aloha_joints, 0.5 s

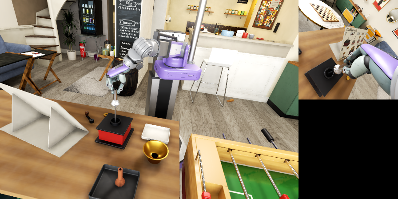R joints 34 98 120 -32 -78 58, 553 -445 275, -2 -1 -100, -2 -100 1, 8, tips 15 35 122, 24 58 122, 6 57 123, -8 28 65, -17 31 56. Torso joints 709. Base. Camera 1230 -431 612, -85 19 -48, 16 98 10
[0.594, 1.715, 0.120, -0.555, -1.368, 1.011, 0.08, 0.015, 0.035, 0.122, 0.024, 0.058, 0.122, 0.006, 0.057, 0.123, -0.008, 0.028, 0.065, -0.017, 0.031, 0.056, 0.709, 0.000, 0.000, 0.000]

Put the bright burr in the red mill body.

[0.593, 1.702, 0.119, -0.556, -1.357, 1.018, 0.00, 0.016, 0.055, 0.114, 0.022, 0.051, 0.120, 0.005, 0.044, 0.116, -0.008, 0.028, 0.064, -0.016, 0.031, 0.057, 0.710, 0.000, 0.000, 0.000]
